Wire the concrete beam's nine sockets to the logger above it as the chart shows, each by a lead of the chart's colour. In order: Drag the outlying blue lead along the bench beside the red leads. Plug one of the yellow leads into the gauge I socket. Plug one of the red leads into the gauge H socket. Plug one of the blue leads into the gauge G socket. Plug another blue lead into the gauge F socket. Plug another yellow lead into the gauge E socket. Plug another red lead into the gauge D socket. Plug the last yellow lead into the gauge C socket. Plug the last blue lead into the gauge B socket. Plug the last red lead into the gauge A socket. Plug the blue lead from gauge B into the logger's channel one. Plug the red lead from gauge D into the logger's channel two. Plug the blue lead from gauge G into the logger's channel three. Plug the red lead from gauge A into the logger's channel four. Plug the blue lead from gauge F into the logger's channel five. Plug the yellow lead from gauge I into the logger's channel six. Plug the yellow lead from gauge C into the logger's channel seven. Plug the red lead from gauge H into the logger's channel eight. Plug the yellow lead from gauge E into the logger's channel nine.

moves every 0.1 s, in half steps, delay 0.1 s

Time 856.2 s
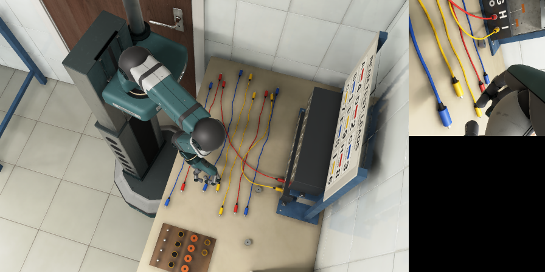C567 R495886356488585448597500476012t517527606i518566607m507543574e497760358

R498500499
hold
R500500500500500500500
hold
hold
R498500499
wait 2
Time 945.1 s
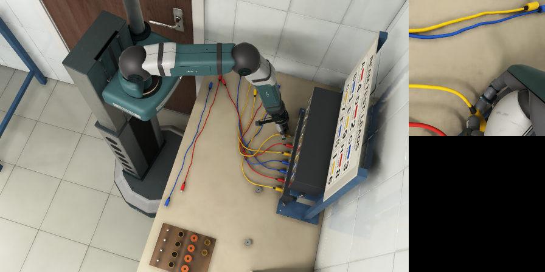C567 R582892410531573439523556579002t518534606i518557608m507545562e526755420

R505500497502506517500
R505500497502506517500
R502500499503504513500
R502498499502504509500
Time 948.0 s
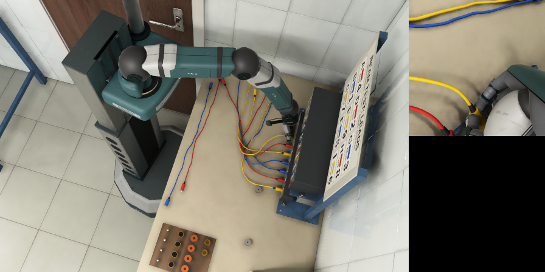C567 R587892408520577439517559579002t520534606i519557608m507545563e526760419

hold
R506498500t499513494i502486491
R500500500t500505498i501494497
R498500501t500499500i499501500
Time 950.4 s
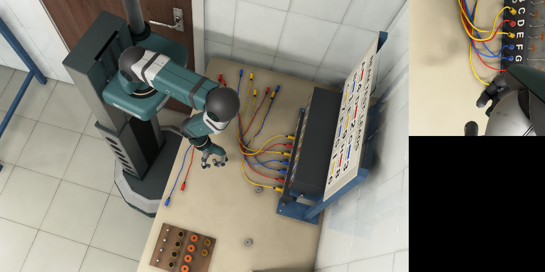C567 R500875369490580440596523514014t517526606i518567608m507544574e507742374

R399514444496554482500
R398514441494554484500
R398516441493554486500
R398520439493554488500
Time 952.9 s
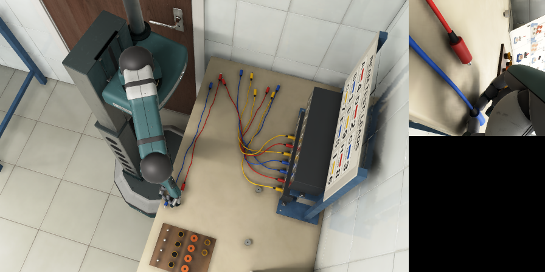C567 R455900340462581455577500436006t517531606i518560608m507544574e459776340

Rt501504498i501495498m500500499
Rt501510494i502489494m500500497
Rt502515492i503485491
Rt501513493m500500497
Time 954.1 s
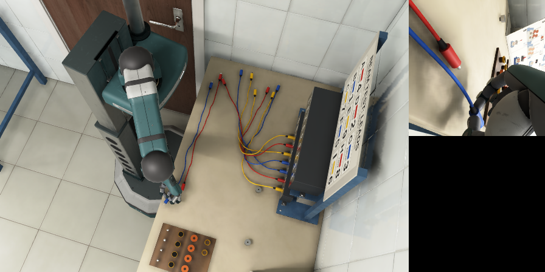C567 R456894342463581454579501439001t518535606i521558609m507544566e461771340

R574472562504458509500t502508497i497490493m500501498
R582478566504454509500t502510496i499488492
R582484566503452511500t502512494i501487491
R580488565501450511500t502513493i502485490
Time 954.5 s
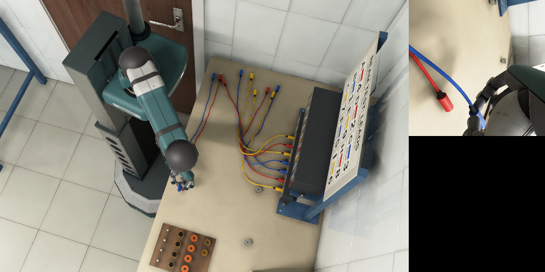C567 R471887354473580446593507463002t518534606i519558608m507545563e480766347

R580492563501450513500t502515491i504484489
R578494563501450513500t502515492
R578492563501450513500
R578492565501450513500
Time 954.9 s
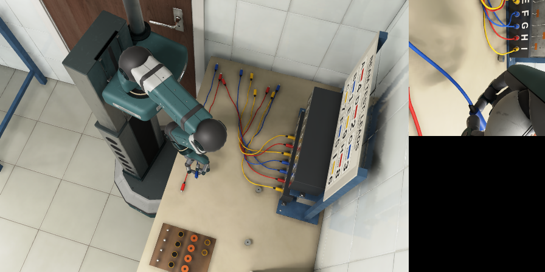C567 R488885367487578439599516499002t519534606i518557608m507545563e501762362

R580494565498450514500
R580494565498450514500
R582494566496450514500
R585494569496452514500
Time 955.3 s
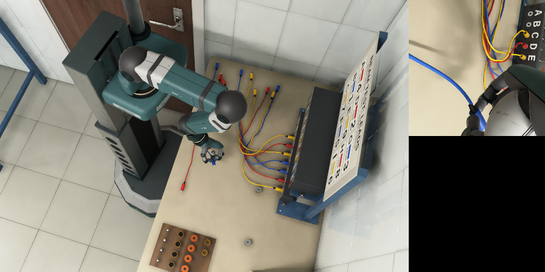C567 R505883380502577436590527535002t519534606i518557608m507545562e515754382

R588496572496452515500
R594496575494452515500
R598496581494452515500
R600498583494454513500
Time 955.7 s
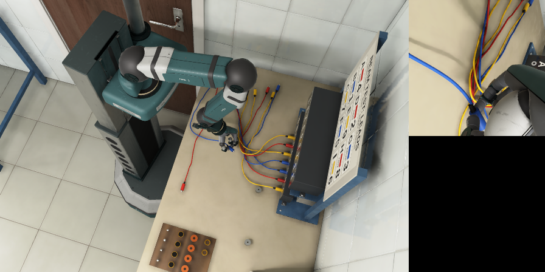C567 R525882394517575436568538562002t519534606i518557608m507545562e522745402

R600500583492458512500
R602504582492460512500
R603508578493464511500
R605512570495472509500
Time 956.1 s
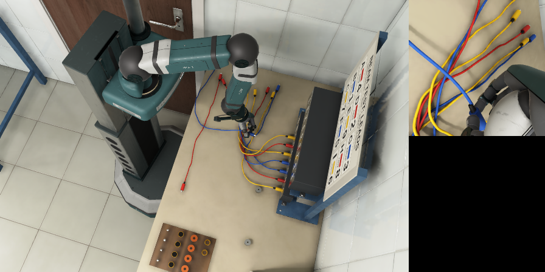C567 R547883411530573439541548578002t519534606i518557608m507545562e523740419

R607518556496478507500
R602524536496484505500
R590526518497490503500
R574526503499498502500
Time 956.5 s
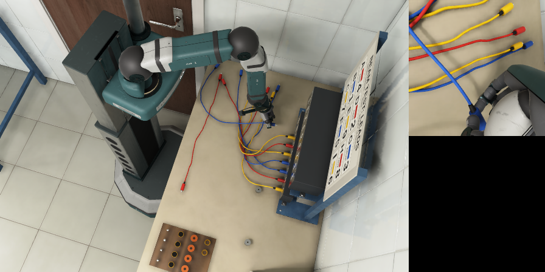C567 R570887422536573442524553581002t519534606i518557608m507545562e524746427

R559524495500502500500
R544518491t500515493
R529512493500502500500
R515506498
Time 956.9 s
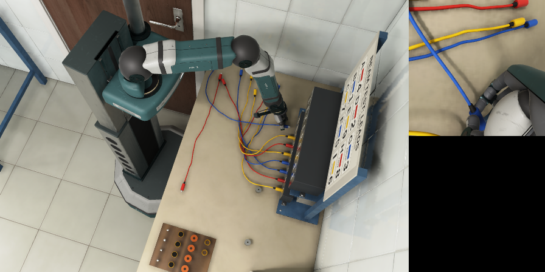C567 R583892421536573441523554581002t519534606i518557608m507545562e526755427

R504502499t500511495i503487491
R500500500501500498500t499506497i502491494m500500499
Rt499505498i502492494
hold
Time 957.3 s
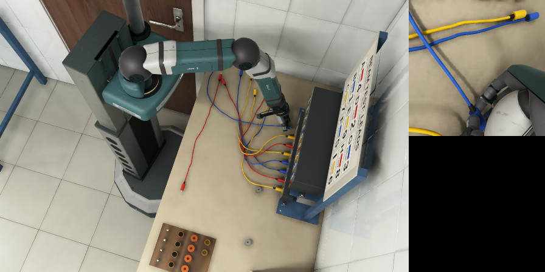C567 R585892420535573441523554581002t519534606i518557608m507545562e526757426

Rm500500501
R501498498501502504500
R503496497502504509500
R504496495501506513500
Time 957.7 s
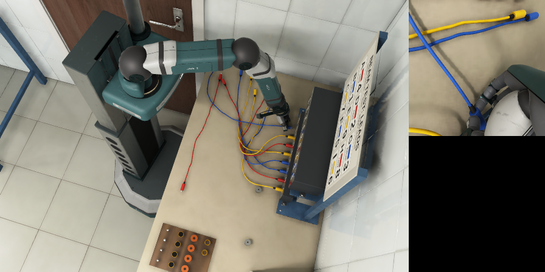C567 R585892420534573441523554581002t518534606i519558608m507545562e526757426

R504496495502506517500
R505496497500506515500
R505496497501504511500
R507498496
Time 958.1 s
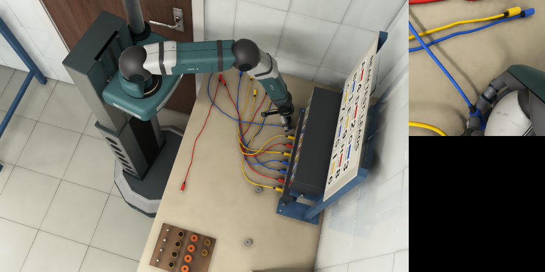C567 R586892420524577441521555581002t518534606i519558608m507545563e526758426

R509500496
R509500496
R509500496500500500500
R511500497
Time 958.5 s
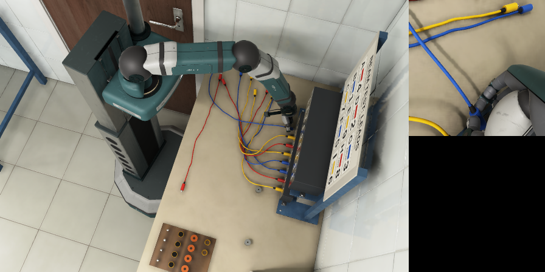C567 R587891419522577441521556580002t518534606i519558608m507545563e526759425

R511500497
R512500495
R512498495t500507497i502490494
R511498497t500509496i502489493
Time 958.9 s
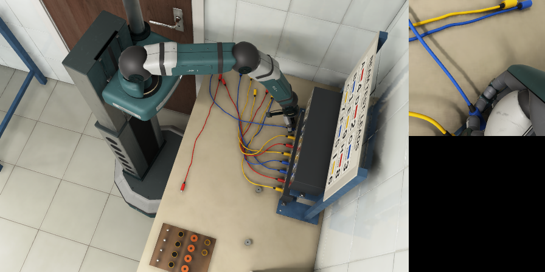C567 R589892418521577440520556580002t519534606i519557607m507545563e526761425

Rt500511495i502488492
R507498498t499513494i501487491
R507498498t499514493i502485490
Rt500515493
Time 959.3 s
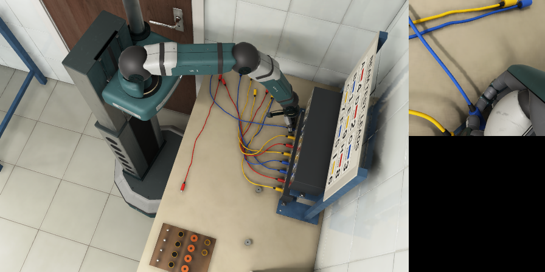C567 R589892418522577440520556580002t519534606i518557607m507545563e526761425

hold
R511496497i503484489
R514496495
R518494495
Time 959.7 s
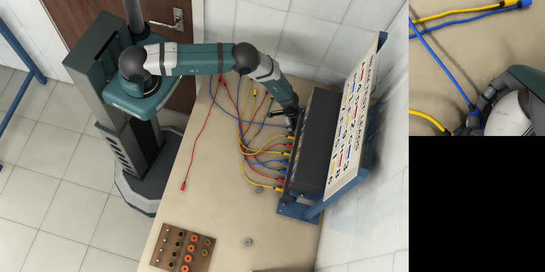C567 R590892418521577440520556580002t519534606i519557607m507545563e526761425

R519494493
hold
hold
hold
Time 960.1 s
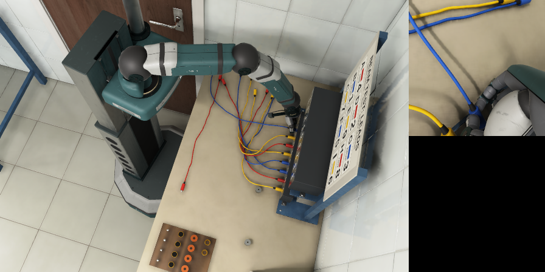C567 R591891417522577440520556580002t519535606i519558607m507545563e526762424

R504498499t499512495i502486491
R498500501t500505498i501493497
R496500501t500499500i500501500
R495498503t500497501i499503500
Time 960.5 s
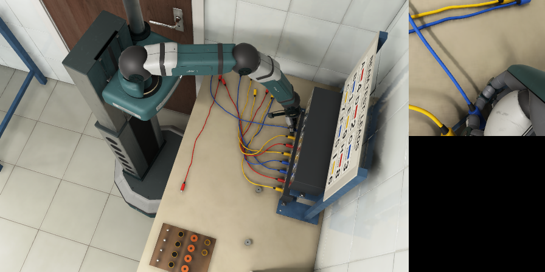C567 R591891417522577440521556580002t519535606i520557608m507545563e526761424

R487486511500498500500t500495501i499505499
R473470515t499493501i498508500m500499504
R448456502501504496500t499495500m500499506
R422450481502512492500t499498499i499504500m500500506
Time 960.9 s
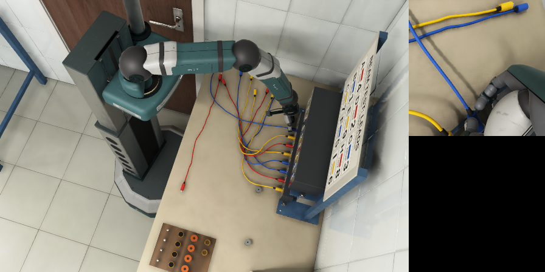C567 R588888419523577441520556580010t519529607i518563607m507545564e526756425

R402452457505520489500t499500499m499500506
R392458442506528487500m499500505
R387470434506532485500m500499504
R386480432506536485500
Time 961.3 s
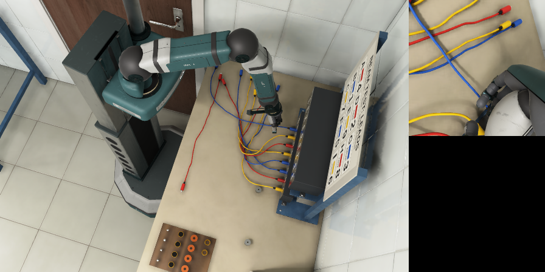C567 R568878412521577440535551578013t518527606i517567607m506544572e522738421

R383490429507538483500
R383496429507540481500m500500501
R382500431508544479500
R380504430506546479500
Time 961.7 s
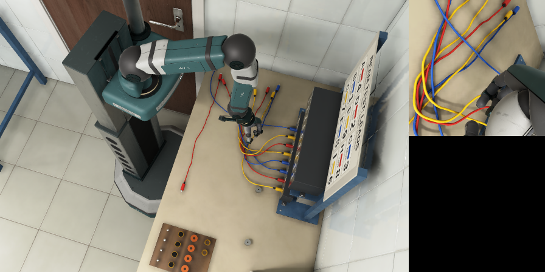C567 R543875399514578439562541567013t517527606i517567607m506543574e519733410

R380508430506548477500
R380510432504552476500
R381512433504554478500
R381512433502556478500
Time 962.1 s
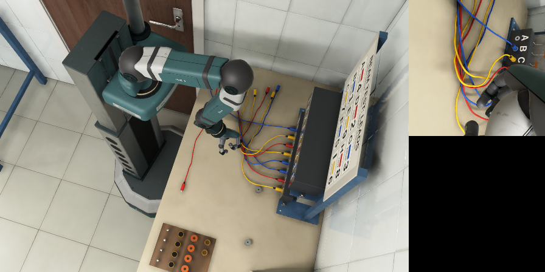C567 R518876385506580440588525541013t517527606i517567607m506543574e517741392

R385514434499556479500
R387514434499558481500
R391518435496558482500
R397520437495556486500
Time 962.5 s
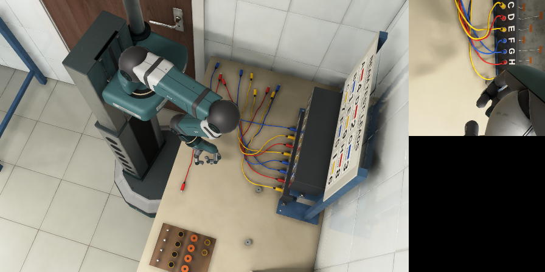C567 R494879372493581442600510502013t517527606i517567607m506543574e506757368

R410524442497550489500
R425528449496542493500
R449530459497528497500
R470528471498516499500
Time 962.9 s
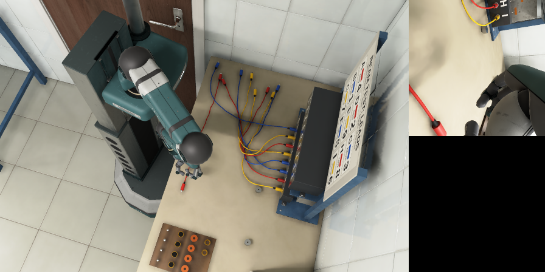C567 R475883361480581445594500466013t517527606i517567607m506543574e486768350

R486518484500508500500
hold
hold
hold
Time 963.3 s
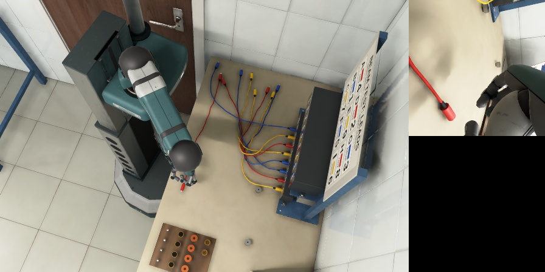C567 R470887357476581446591500458013t517527606i517567607m506543574e480771347

R501512498
R503526497
R505536497
R504540499500498500500
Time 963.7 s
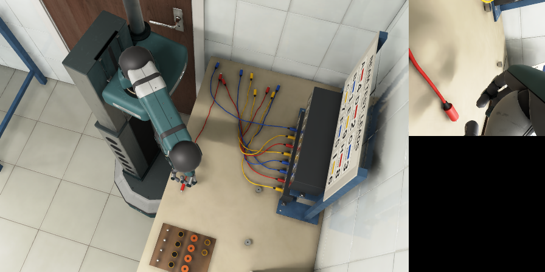C567 R471890357476581446591500458013t517527606i517567607m506543574e480773347

R502538501
R502532501t500505500i500495500
R500524500
R500516500
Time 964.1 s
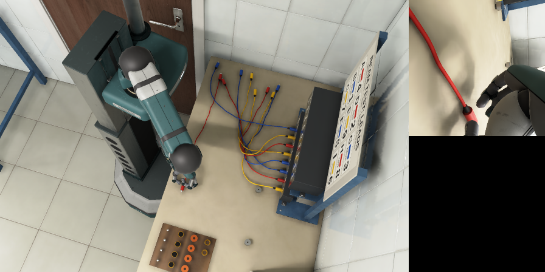C567 R471897356476581446591500459012t517528606i517566607m506543574e480780348

R500508500i500495500
Rt500501500
Rt500501500i500495500
Rt500503500i500495500
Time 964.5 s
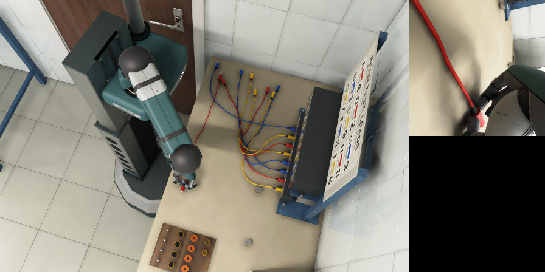C567 R471900356476581446591500459005t517532606i518560608m506543574e480782349

Rt500499500i500499500
Rt501505497i501495497m500500498
Rt501512493i502489493m500500497
Rt502516491i503486491m500500497
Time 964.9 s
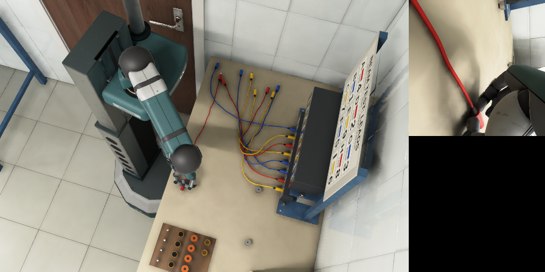C567 R471900356476581446591500459003t517533606i518559608m506543574e480782349

Rt502513494i503487493m500500497
Rt501514492i503486491m500500497
Rm500500497
Rt501516492i503484491m500500497
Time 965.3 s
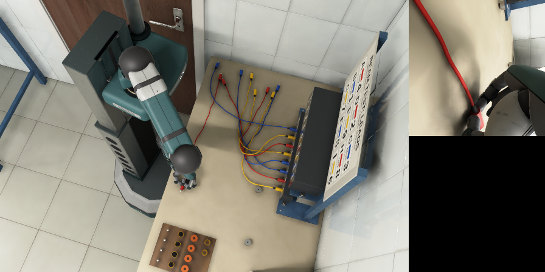C567 R471900356476581446591500459002t518534606i518559607m506543570e480782349

Rm500500497
R502500501
R515494500501494502500i502484490m500500497
R530484498501488502500
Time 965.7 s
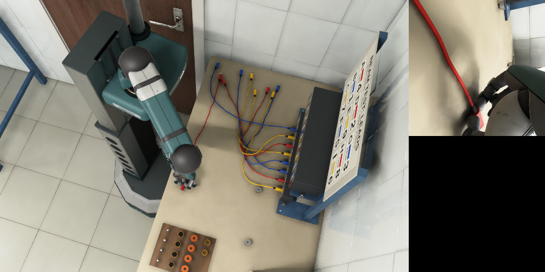C567 R472899356476581446591499459001t518534606i519558608m507543566e480782349

R551470495499484502500t502514492i502485490m500501498
R568458494499478502500t501510495i501489493m500501498
R586448494500472506500t501506497i500492495
R602442497502466509500i501492495m500501499
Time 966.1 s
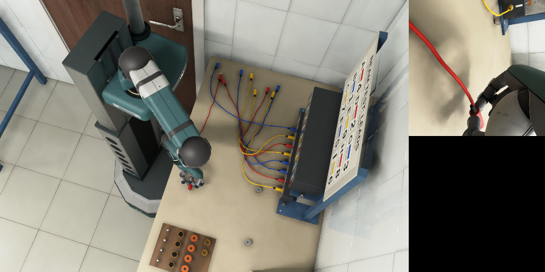C567 R482893355482581444596501470002t518534606i519558608m507544563e489773352

R612440506501462513500t501507497i501491495
R618442517500458515500i502492495
R617448534500456516500i502491495
R617456550500454516500t501510496i502490494
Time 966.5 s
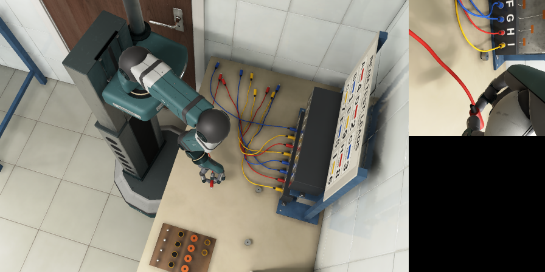C567 R505881356491580440599510498003t518534606i518558608m506545562e502750365

R610466569499452518500t501511495i502488493
R602476584497450518500t501513493i502487491
R590488597497450518500t501515492i502485490
R581496605495450517500t502516491i502484489
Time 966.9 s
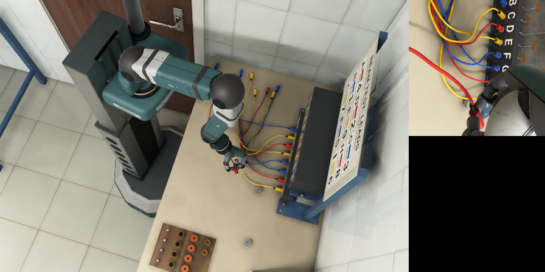C567 R528873369502578437592524532002t518534606i520558608m506545562e512736384

R573504611496450515500
R568508618494450515500
R565512621494450515500
R565514621494450515500
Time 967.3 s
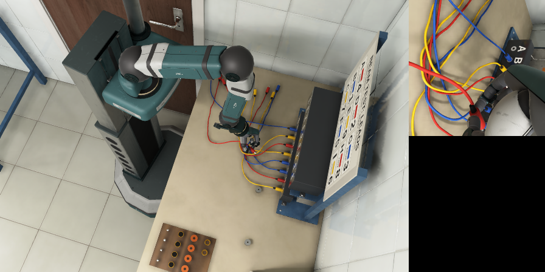C567 R544873391516576437570536561002t518534606i518558608m506545562e518733404

R567516620492454514500
R572520617492456512500
R578526610493462511500
R583530597495468509500
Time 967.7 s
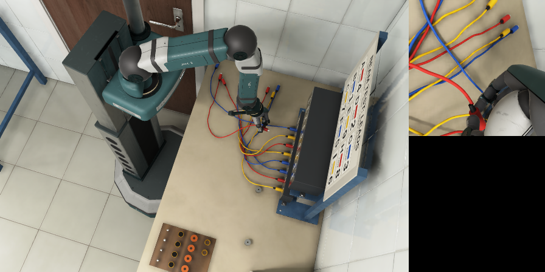C567 R559877415529575441541546579002t519534606i518557608m506545562e521735423

R583536574496478507500
R580542549497486503500
R569542521
R558538501500500500500
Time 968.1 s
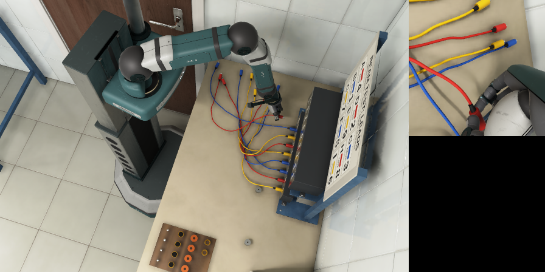C567 R578885430535575444524551583002t519534606i518558608m506545562e524747432

R543530495501504498500
R528520495
R513510497
R502504499500500500500t500512494i503488492
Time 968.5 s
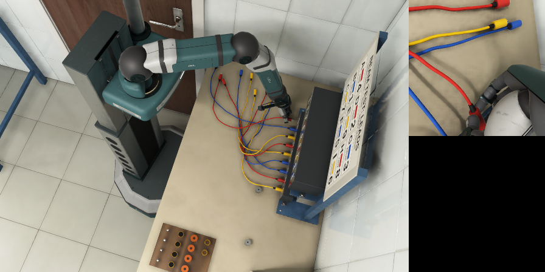C567 R588891430535575443525551582002t519534606i518558608m506545562e526757431

R500500500t499508496i502491494m500500499
Rt499506497i502492495
hold
R502498499500500508500m500500501
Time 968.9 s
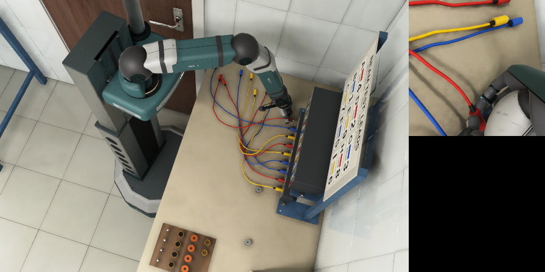C567 R588892430535575443525551582002t518534606i519558608m507545562e526758431

R505498497498500516500
R507498496497500518500
R507498498498500516500
R509498498499502510500
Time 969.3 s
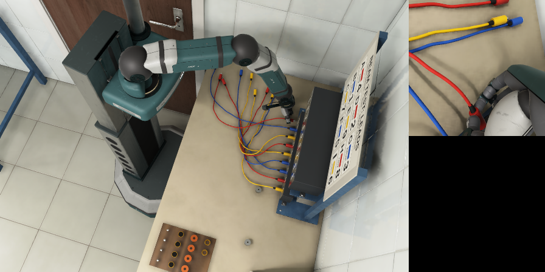C567 R589892429528577443520554582002t518534606i519558608m506545563e526759431

R509500496
R509500496500500500500
R511500497
R511498497
